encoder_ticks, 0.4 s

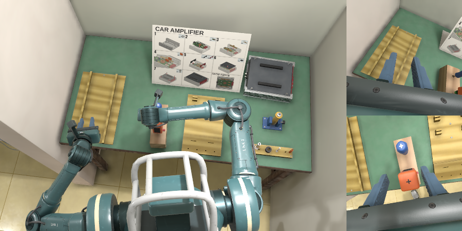R joints 87 10 -85 100 -114 98 98, 456 21 249, 37 -7 -93, -19 -98 0, 62. L joints 10 53 -5 141 -149 81 41, 453 287 282, 81 -1 -58, -1 -100 0, 30. Torso joints 466. Base. Camera -43 -7 1539, 35 -3 -93, -13 -99 -2
3033,2162,1077,3184,747,3165,3167,62,2156,2651,1989,3647,350,2968,2514,30,466,0,0,2048

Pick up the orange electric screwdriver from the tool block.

2986,2174,1038,3196,696,3124,3183,62,2156,2651,1989,3647,350,2967,2514,30,466,0,0,2048
